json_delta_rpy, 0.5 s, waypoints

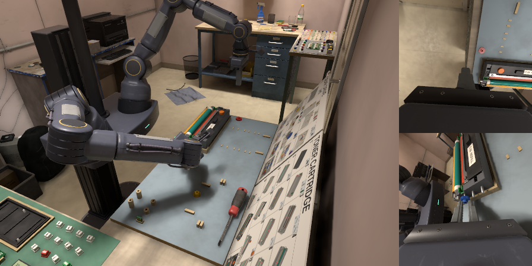R 429 -40 56, -45 74 -49, 74 1 -67, 12. L 501 344 167, 0 0 -100, 0 -100 0, 0. Base. Camera 818 -738 636, -36 75 -55, 91 42 -2

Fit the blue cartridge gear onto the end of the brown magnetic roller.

{"right": {"position": {"x": 0.0, "y": 7.8, "z": 0.3}, "grip": 0.00}, "left": {"position": {"x": 0.0, "y": -0.1, "z": 0.1}}}
